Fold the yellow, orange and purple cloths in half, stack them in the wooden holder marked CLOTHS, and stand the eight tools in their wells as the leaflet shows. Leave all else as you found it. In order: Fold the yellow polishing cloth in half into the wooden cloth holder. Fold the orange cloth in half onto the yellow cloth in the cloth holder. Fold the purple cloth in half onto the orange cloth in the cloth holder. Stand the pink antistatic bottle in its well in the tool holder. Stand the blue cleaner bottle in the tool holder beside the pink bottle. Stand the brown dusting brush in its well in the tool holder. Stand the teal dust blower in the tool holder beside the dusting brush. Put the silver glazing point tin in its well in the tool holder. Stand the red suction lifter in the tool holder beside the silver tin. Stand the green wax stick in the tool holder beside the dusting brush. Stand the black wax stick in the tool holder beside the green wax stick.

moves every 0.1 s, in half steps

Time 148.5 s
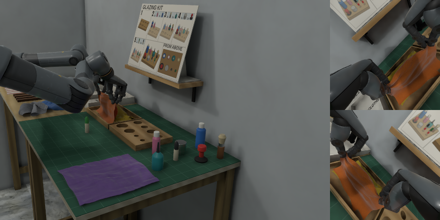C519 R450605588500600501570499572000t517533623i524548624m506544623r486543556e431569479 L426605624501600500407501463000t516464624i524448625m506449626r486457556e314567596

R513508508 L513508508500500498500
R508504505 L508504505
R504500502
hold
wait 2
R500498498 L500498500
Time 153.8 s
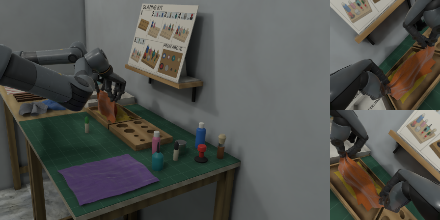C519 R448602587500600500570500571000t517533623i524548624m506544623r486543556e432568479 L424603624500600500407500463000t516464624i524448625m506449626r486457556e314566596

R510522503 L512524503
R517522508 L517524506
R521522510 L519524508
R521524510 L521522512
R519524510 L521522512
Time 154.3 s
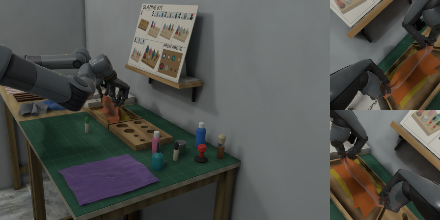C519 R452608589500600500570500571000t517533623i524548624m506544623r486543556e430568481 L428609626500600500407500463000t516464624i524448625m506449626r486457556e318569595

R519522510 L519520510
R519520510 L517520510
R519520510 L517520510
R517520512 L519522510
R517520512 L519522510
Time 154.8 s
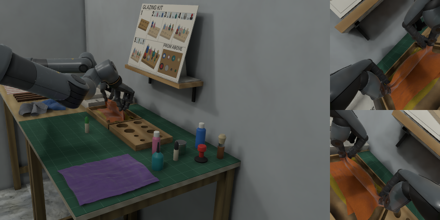C519 R457614592500600500570500572000t517533623i524548624m506544623r486543556e427567484 L433615629500600500407500463000t516464624i524448625m506449626r486457556e325570594

R519522510 L517520510
R517522510 L515520512
R515518508 L515520510
R511514507 L511516507
R508510505 L508510503
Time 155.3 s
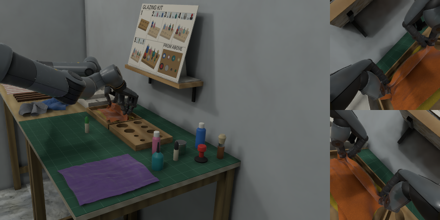C519 R462620595500600500570500571000t517533623i524548624m506544623r486543556e424565489 L438621632500600500407500463000t516464624i524448625m506449626r486457556e330571592

R504508502 L504506502
hold
hold
hold
hold
R502500500 L504500502
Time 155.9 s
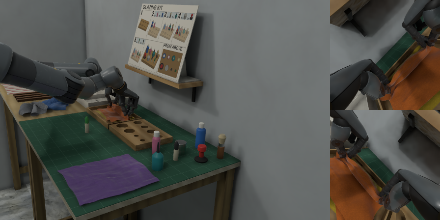C519 R462621596500600500570500571000t517533623i524548624m506544623r486543556e423565490 L438622632500600500407500463000t516464624i524448625m506449626r486457556e331572592

R504498502 L508500505
R504498504 L509498505
R504498504 L509498505
R504498504 L509498505
R504498502 L508498505
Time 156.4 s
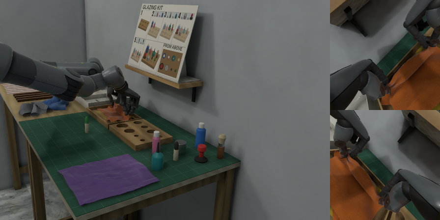C519 R464620597500600500570500571000t517533623i524548624m506544623r486543556e422564491 L441621634500600500407500463000t516464624i524448625m506449626r486457556e334571592

R502500502
L502500502
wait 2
Lt506459478i498521490m500522486
Lt504470486i499512494m500513491r500501502
Lt502492496i501494500m500496497r500501505
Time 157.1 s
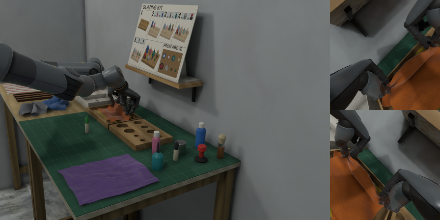C519 R464620597500600500570500571000t517533623i524548624m506544623r486543556e422564492 L441621634500600500407500463000t516464624i524448625m506449626r487458557e335571591

Lt500508499i501485500m500484498r500502509
Lt500512500i502483500m500483499r500502508
Lt500515501i501487499m500485500r500501505
Lt500507501i501495500m500494501r500500503
Lm500500501r500500501
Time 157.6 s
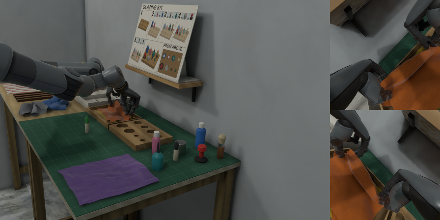C519 R464621597500600500570500571000t517533623i524548624m506544623r486543556e422564492 L441621634500600500407500463028t517475624i526431625m506430624r487460566e335571591

Li500501500
Lt500499500i500501500
hold
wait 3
L500502500503500492500
L500504500506500487500
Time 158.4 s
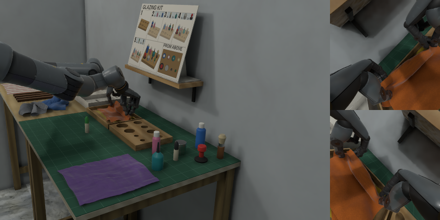C519 R464621597500600500570500571000t517533623i524548624m506544623r486543556e422564492 L441622634504600502407504463026t517475624i525432625m506432625r487460567e334571591

L500504500506500483500
L500504500506500483500e474512499
hold
hold
hold
L500500500t500497500i500503500m500504500
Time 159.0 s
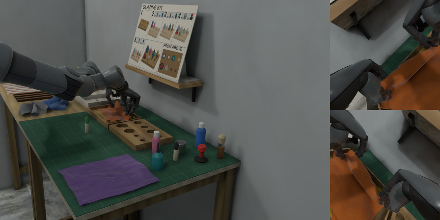C519 R464621597500600500570500571000t517533623i524548624m506544623r486543556e422564492 L442622634512599505408513463026t517475624i525432625m506432625r487460567e330574591

Lt500495500i500505500m500506500
Lm500506500
Lt500495500i500505500m500506500
Lt500496500i500505500m500506500
Lt500496500i500505500m500506499
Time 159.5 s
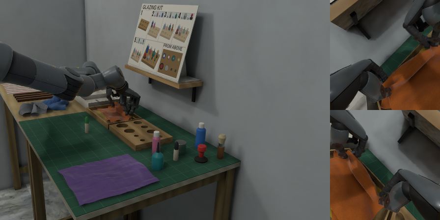C519 R464620597500600500570500571000t517533623i524548624m506544623r486543556e422564492 L442622634512599505408513463011t517468624i525439625m506441625r487460567e330574591

Lt500495500i499506500m500506499
Lt500495500i499506500m500506500
Lt500495500i499506500m500505500
Lt500495500i499506500m500505500
Lt500493499i499507499m500507499
